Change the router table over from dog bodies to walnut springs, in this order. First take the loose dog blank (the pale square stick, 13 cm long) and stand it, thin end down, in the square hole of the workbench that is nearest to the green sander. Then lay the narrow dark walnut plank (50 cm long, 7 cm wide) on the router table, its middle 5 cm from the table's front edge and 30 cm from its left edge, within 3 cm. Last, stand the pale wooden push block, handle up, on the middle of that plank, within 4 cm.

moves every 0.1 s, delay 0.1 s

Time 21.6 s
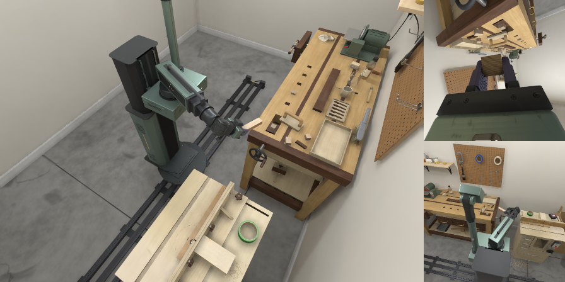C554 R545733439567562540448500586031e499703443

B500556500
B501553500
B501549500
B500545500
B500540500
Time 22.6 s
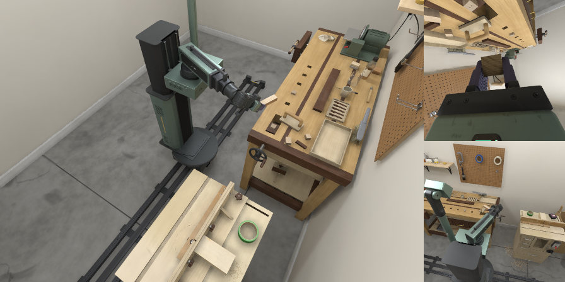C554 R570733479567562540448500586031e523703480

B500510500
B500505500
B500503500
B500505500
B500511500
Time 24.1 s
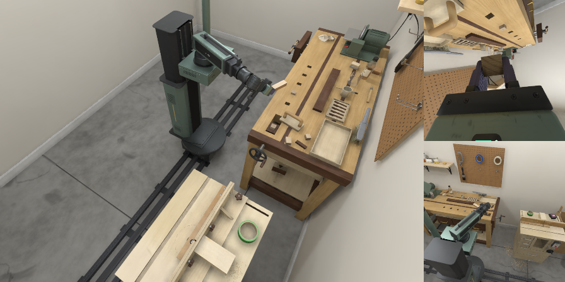C554 R592733514567562540448500586031e546703517

B500561500
B501564500
B501566500
B500568500
B500570501
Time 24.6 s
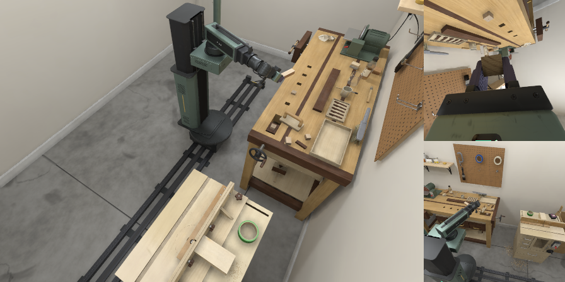C554 R610733543567562540448500586031e565703547

B500572501
B500573500
B501573500
B501573500
B500573500
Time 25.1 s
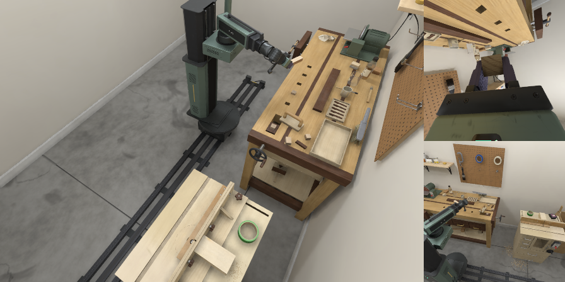C554 R634733580567562540448500586031e586703581

B500573500
B501571500
B501570500
B500568500
B500566500
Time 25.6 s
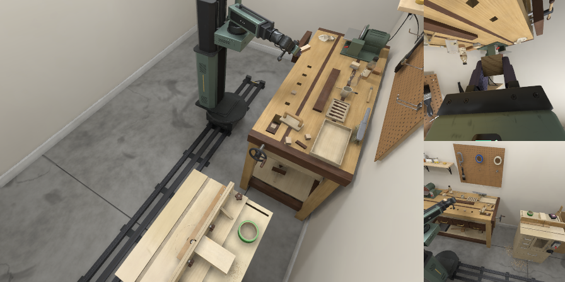C554 R652733610567562541448500586031e607703614

B500563500
B501561500
B501558500
B500554500
B500550500
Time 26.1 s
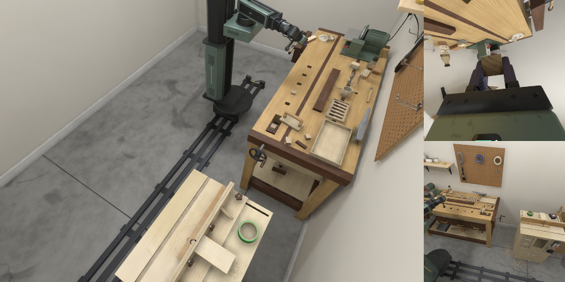C554 R671733639567562540448500586031e625703642

B500546500
B500541500
B500537500
B501532500
B501527500
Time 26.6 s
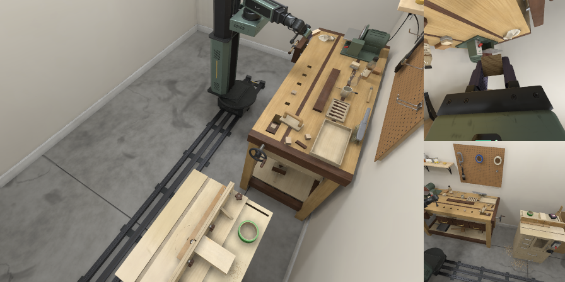C554 R683733659567562540448500586031e636703661

B500522500
B500517500
B500511500
B500506500
hold
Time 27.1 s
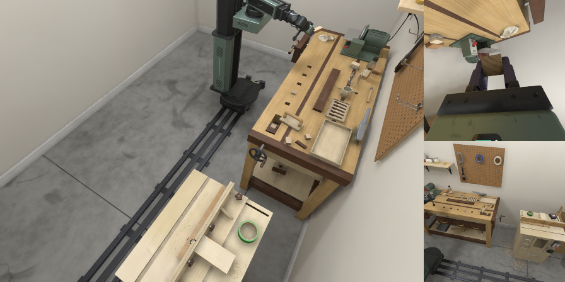C554 R688733667567562540448500586031e641703668

hold
hold
hold
hold
R501507499497499504500
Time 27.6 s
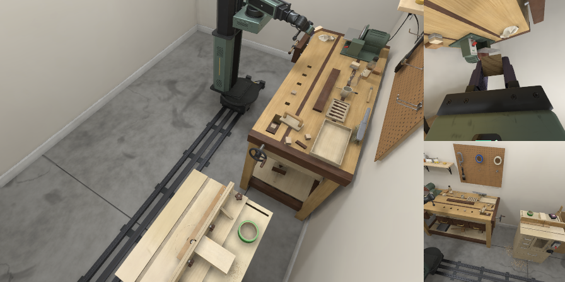C554 R688733667567562540448500586031e641703668

R503514498492497509500
R504523495487494514500
R503528491483492519500
R503528487481492522500
R502524484480492523500
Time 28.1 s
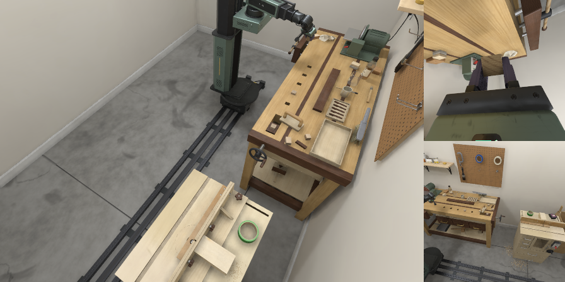C554 R690745663541587528438504579031e653703668

R501519481480492523500
R501513479480491523500
R501507477479491523500
R501501475479492522500
R503496474480492522500
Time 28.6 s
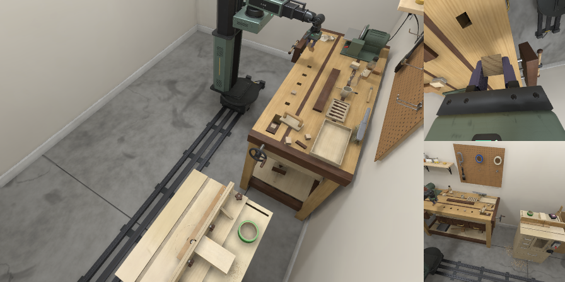C554 R690751651497600494425501566031e672703670

R505490474480491523500
R507484474479491523500
R509479474479492522500
R512474476480492522500
R515471478481492521500
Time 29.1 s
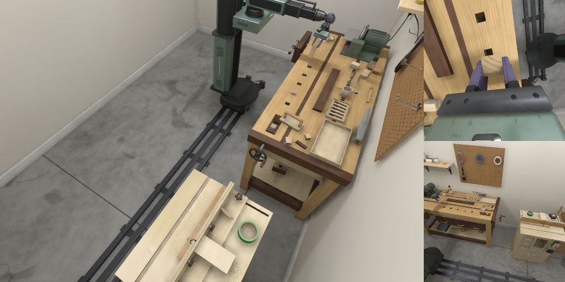C554 R694742637460581457417489555031e692703672

R513475484485494517500
R509482490490496511500
R504490495494498506500
hold
hold
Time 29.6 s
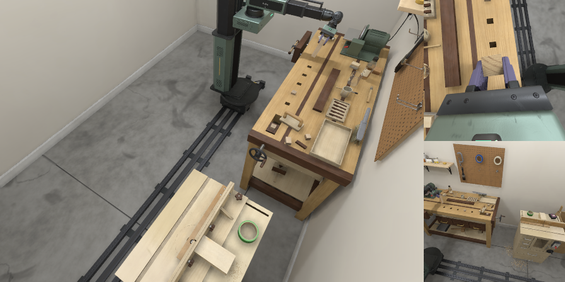C554 R698734632450564442416482552031e701703673

hold
R500502500
R500508500e501508500
R500516500e500516500
R500523500e500520499
R500528500e499522499
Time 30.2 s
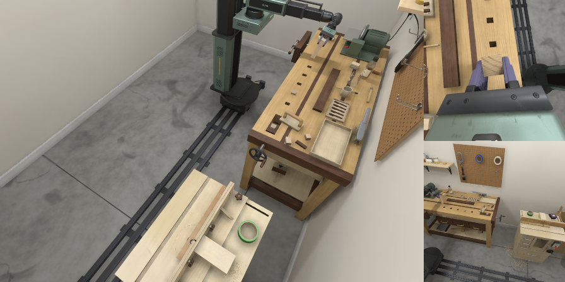C554 R698739632450564442417482552031e701709673

R500528500e499522499
R500526500e500522499
R500526500e500522500
R500525500e500522500
R500520500e501522501
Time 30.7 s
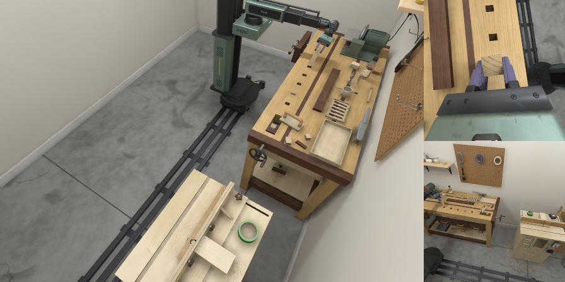C554 R698753632451565442416483552031e700721673

R500513501e502515502
hold
R500499500
hold
hold
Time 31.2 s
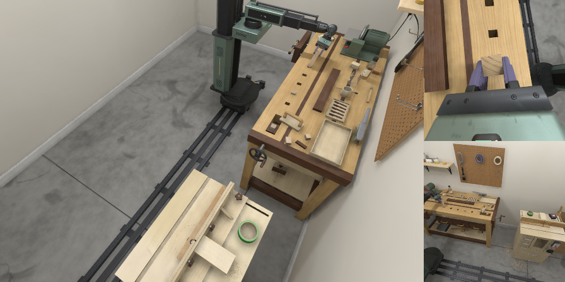C554 R698757632450564442417482552031e701725673

hold
R502500500
R503501500
R503501500501500499500
R501501500500500498500
R499501501499501497500
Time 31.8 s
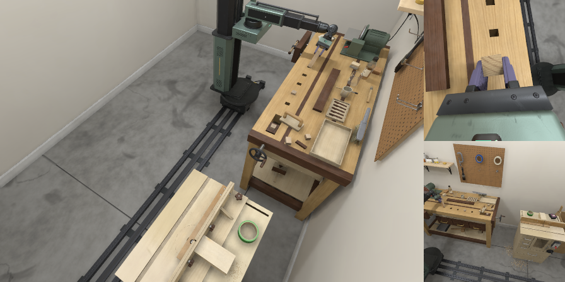C554 R699757632451565442416483552031e701725673

R497501502498500495500
R495502502498500494500
R494503502498500493500
R494504501499500493500
R494504500500500493500
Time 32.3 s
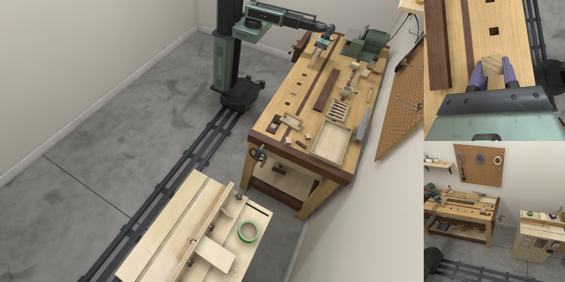C554 R696758633457567440415493553031e695725675

R494506498502500494500
R494506497503500494500
R494506497504501495500
R496506497504500496500
R498504497
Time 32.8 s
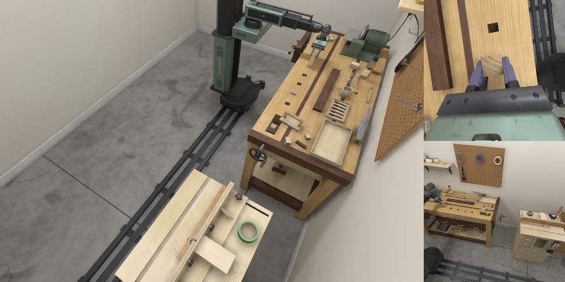C554 R693761632464574443415500553031e689725673

hold
hold
hold
R500503501
R500509501e501509500
R500517500e500516499
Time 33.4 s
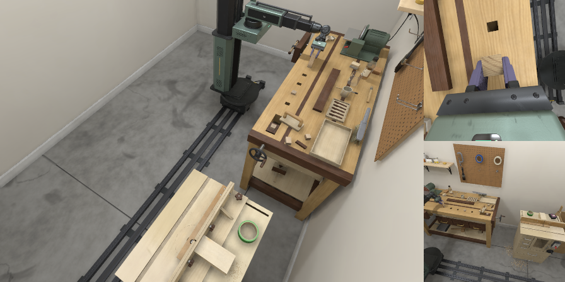C554 R693763631465575444415500553031e689727673

R500524500e500521498
R500528500e500522497
R500528500e500522498
R500525500e500522499
R500519500e502521501
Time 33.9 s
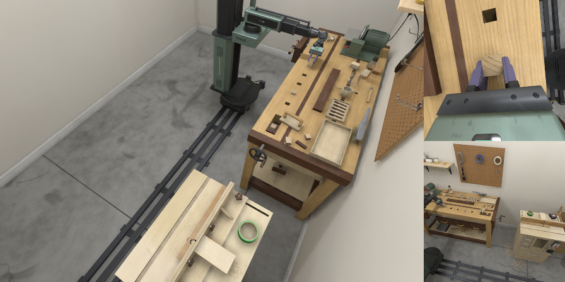C554 R693775631466576445415500553031e689739672

R500510500499500501500
hold
hold
hold
hold
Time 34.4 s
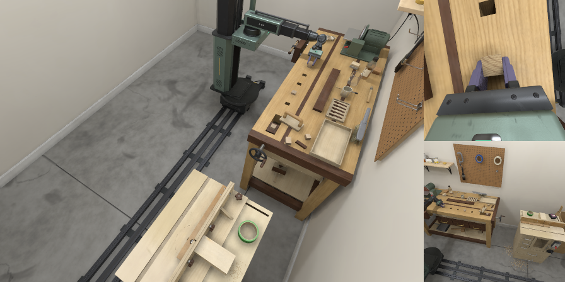C554 R693779631465575444415500553031e689742672

R500500500500500500517
hold
hold
hold
hold
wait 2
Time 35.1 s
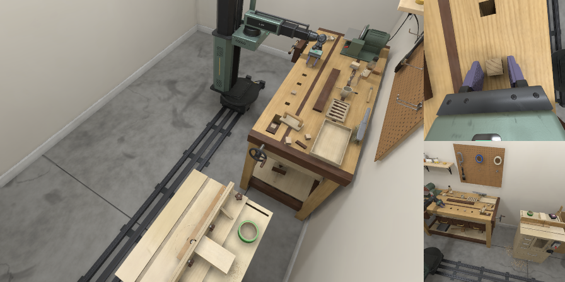C554 R693779631465575444415500553048e689742672

hold
R500499500
R500495500e500495500
R500490500e500491500
R500491500e500491500
R500496500
hold
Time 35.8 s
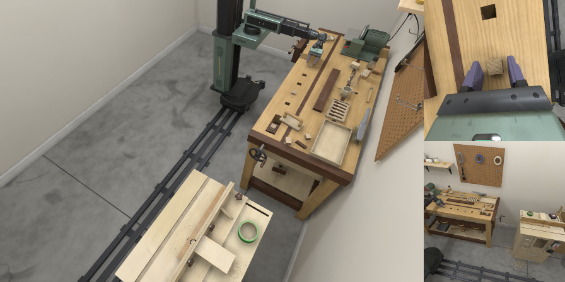C554 R693776631465575444415500553048e689739672

hold
hold
R501498500500497504500
R502496499501493508500
R503494499502487513500
R504492498503483518500
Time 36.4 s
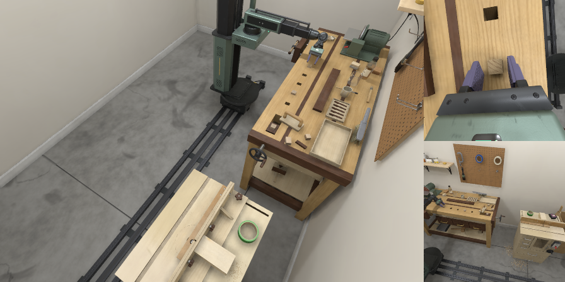C554 R694774631463572441410489543048e691739673

R505491498504482520500
R506490498504482521500
R506489495504481522500
R506489491505481523500
R506490486506481525500
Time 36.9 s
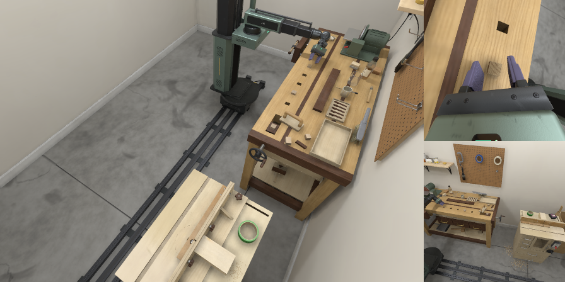C554 R696769629458563434412454511048e696739674

R505489480507481526500
R504489473508481528500
R504489469509481530500
R504489466510481531500
R504489464511481532500
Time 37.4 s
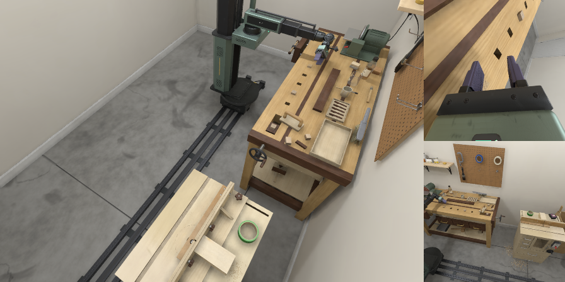C554 R699764615454551427451417473048e701739663

R504491463512482532500
R504493463513483531536
R505495462515483530500
R505497461517483530500
R505500460518483530500
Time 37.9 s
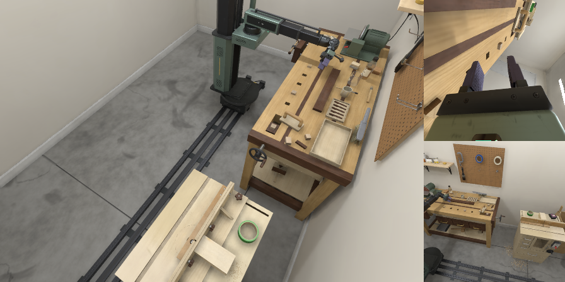C554 R701760595451544424516419443053e705739645

R505503460519483529500
R505505459520483528500
R505504459520482527500
R505505459520482526500
R506504461519482525500
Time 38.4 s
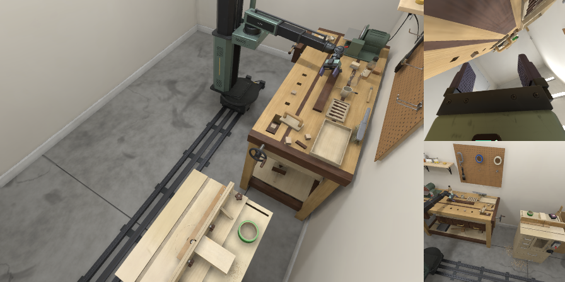C554 R703762572452547426569468435084e708739623

R504503469515486519500
R503502480510490512500
R501501491504495506500
hold
hold
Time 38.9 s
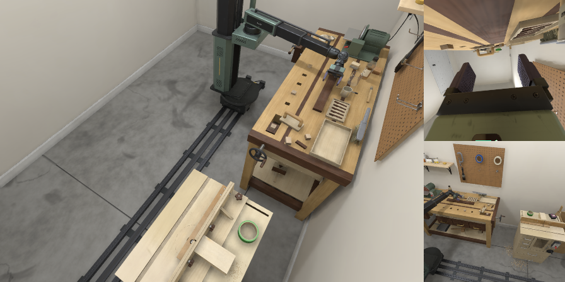C554 R704763560453550427584500446084e709739614

hold
R502508502505500497493
R504517503510500494500
R504523503515500491500
R503527502518500489500
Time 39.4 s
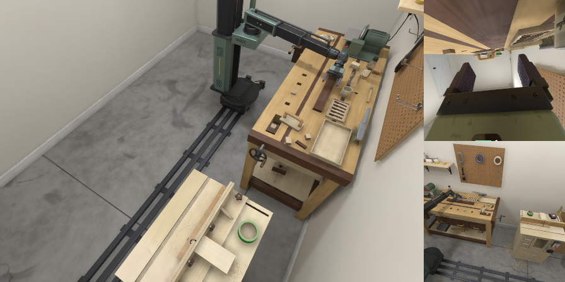C554 R705768561457559432584500446084e709739611

R501526501518500488500
R500523500517500489500
R500516500513499492500
R500510499508499495460
R500505500504500498460
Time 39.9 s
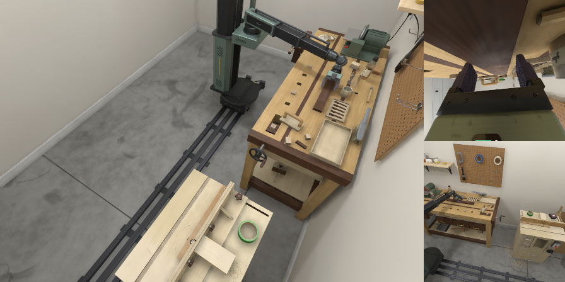C554 R706779561471583452585500447070e704739603

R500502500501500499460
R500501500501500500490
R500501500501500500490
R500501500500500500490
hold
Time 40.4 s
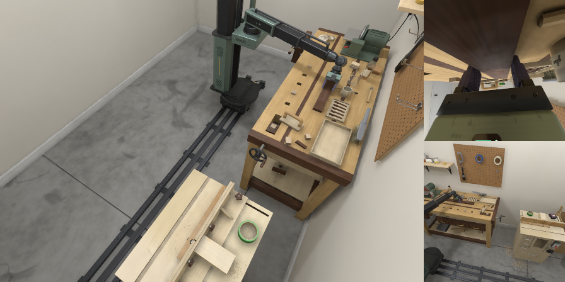C554 R706780561472584454585500447060e703739603

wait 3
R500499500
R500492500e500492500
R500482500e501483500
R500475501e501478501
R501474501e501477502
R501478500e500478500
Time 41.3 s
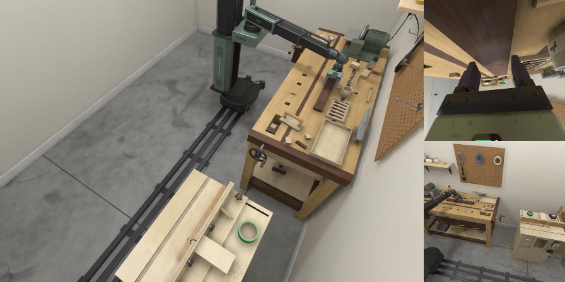C554 R706771561471584453585500447061e704730603

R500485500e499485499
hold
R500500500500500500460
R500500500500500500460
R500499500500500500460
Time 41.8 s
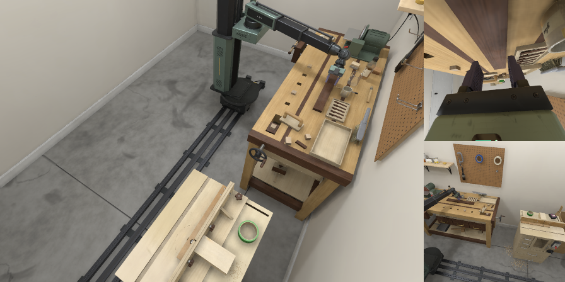C554 R706767561472584454585500447050e704726603

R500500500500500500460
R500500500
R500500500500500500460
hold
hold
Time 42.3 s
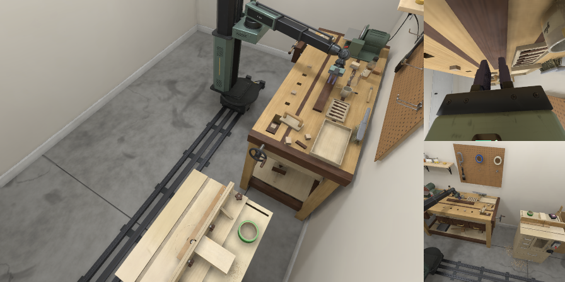C554 R706767561472584454585500447010e704726603

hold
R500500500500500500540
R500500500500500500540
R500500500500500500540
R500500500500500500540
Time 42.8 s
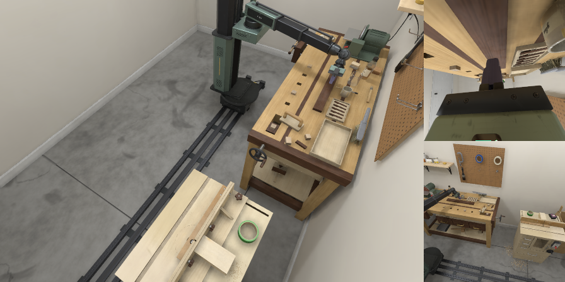C554 R706767561472584454585500447000e704726603

R500500500500500500540
R500500500500500500540
R500500500500500500540
R500500500500500500528
hold
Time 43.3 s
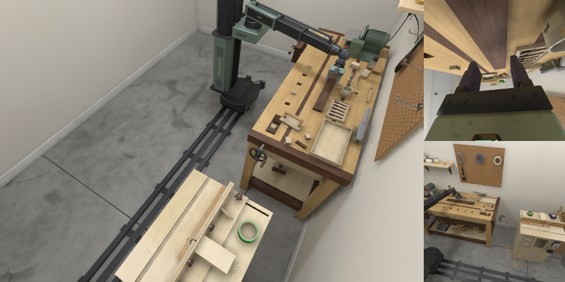C554 R706767561472584454585500447079e704726603

hold
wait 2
R500502500
R500509500e500509500
R500517500e500517500
R500523500e500521499
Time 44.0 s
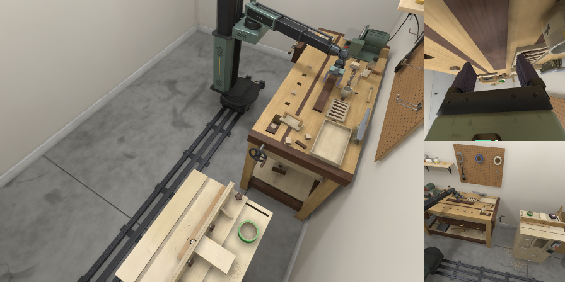C554 R706770561472584454585500447079e704729603

R500525500e500522499
R500522500e500522500
R500516500e501516501
hold
hold
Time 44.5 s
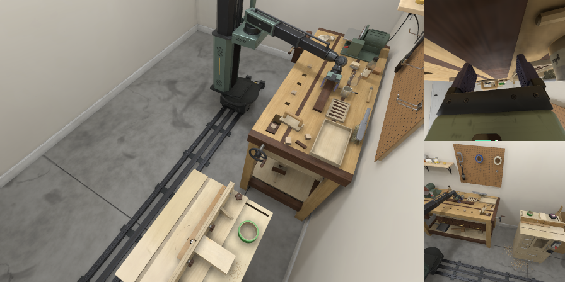C554 R706780561472584454585500447079e704739603

R500499500500500500460
R500500500500500500460
R500500500500500500460
hold
R500500500500500500460
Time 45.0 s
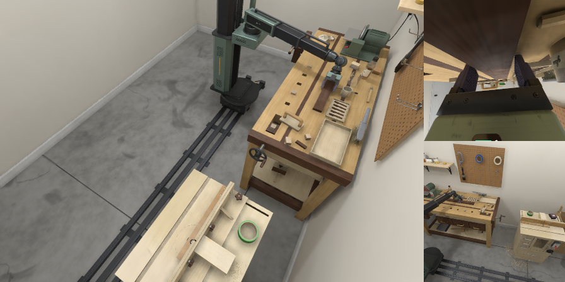C554 R706780561472584454585500447060e704739603

R500500500500500500460
R500500500500500500490
R500500500500500500490
R500500500500500500490
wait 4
R500499500
R500494500e500494500
R500486500e500486500
R500478500e501481501
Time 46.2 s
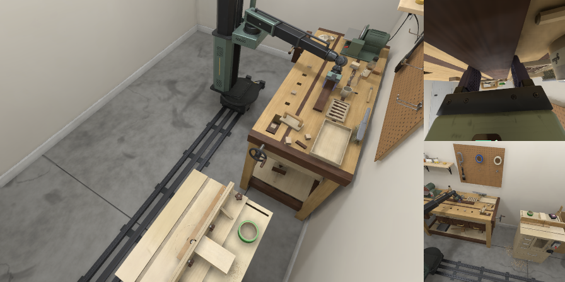C554 R706777561472584454585500447060e704736603

R500474501e501478502
R500475501e501478502
R500480500e500481500
R500490500
hold
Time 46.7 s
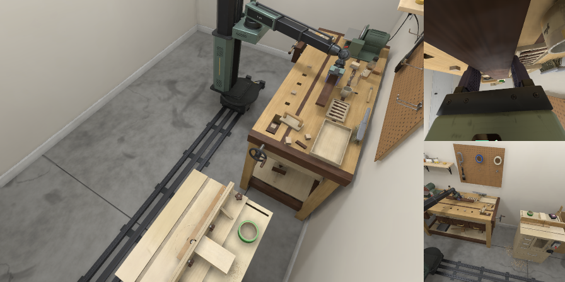C554 R706767561472584454585500447060e704725603

hold
hold
hold
R494499504
R486499508
R474499515
